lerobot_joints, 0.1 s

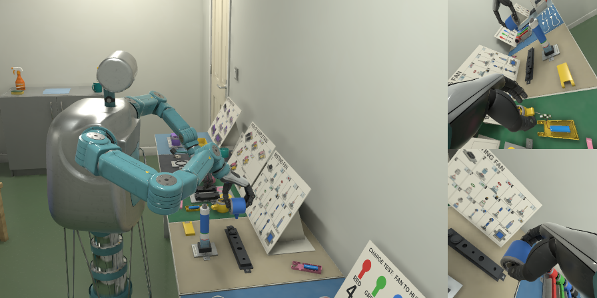R joints 81 41 -80 115 47 -78 65, 503 -126 230, 1 0 -100, 98 18 1, 46, tips 15 16 124, 24 77 125, 6 78 125. L joints 74 80 -98 131 58 -35 16, 361 250 133, 0 0 -100, -70 71 0, 43, tips 16 -18 124, 24 -75 125, 6 -75 125. Torso joints 362. Base. Camera 440 -1494 920, 1 94 -34, 100 0 2
{"right_j1.pos": 80.7, "right_j2.pos": 40.7, "right_j3.pos": -80.0, "right_j4.pos": 114.9, "right_j5.pos": 46.7, "right_j6.pos": -78.1, "right_j7.pos": 64.6, "right_grip.pos": 48, "right_thumb_x.pos": 15.3, "right_thumb_y.pos": 16.3, "right_thumb_z.pos": 124.3, "right_index_x.pos": 24.1, "right_index_y.pos": 77.4, "right_index_z.pos": 125.0, "right_middle_x.pos": 6.2, "right_middle_y.pos": 77.6, "right_middle_z.pos": 125.0, "left_j1.pos": 73.5, "left_j2.pos": 79.7, "left_j3.pos": -97.5, "left_j4.pos": 130.5, "left_j5.pos": 57.5, "left_j6.pos": -34.9, "left_j7.pos": 15.7, "left_grip.pos": 44, "left_thumb_x.pos": 15.5, "left_thumb_y.pos": -17.8, "left_thumb_z.pos": 124.3, "left_index_x.pos": 24.0, "left_index_y.pos": -75.5, "left_index_z.pos": 125.4, "left_middle_x.pos": 6.5, "left_middle_y.pos": -75.3, "left_middle_z.pos": 125.0, "t1.pos": 361.6, "forward.pos": 0.0, "left.pos": 0.0, "turn_left.pos": 0.0}

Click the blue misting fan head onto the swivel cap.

{"right_j1.pos": 82.2, "right_j2.pos": 39.0, "right_j3.pos": -78.6, "right_j4.pos": 123.2, "right_j5.pos": 47.9, "right_j6.pos": -86.3, "right_j7.pos": 71.0, "right_grip.pos": 33, "right_thumb_x.pos": 17.4, "right_thumb_y.pos": 45.1, "right_thumb_z.pos": 117.1, "right_index_x.pos": 22.8, "right_index_y.pos": 62.3, "right_index_z.pos": 122.2, "right_middle_x.pos": 5.5, "right_middle_y.pos": 63.1, "right_middle_z.pos": 121.0, "left_j1.pos": 73.5, "left_j2.pos": 79.7, "left_j3.pos": -97.5, "left_j4.pos": 130.5, "left_j5.pos": 57.5, "left_j6.pos": -34.9, "left_j7.pos": 15.7, "left_grip.pos": 45, "left_thumb_x.pos": 15.5, "left_thumb_y.pos": -17.1, "left_thumb_z.pos": 124.3, "left_index_x.pos": 23.9, "left_index_y.pos": -75.2, "left_index_z.pos": 125.3, "left_middle_x.pos": 6.5, "left_middle_y.pos": -75.5, "left_middle_z.pos": 125.0, "t1.pos": 361.6, "forward.pos": 0.0, "left.pos": 0.0, "turn_left.pos": 0.0}
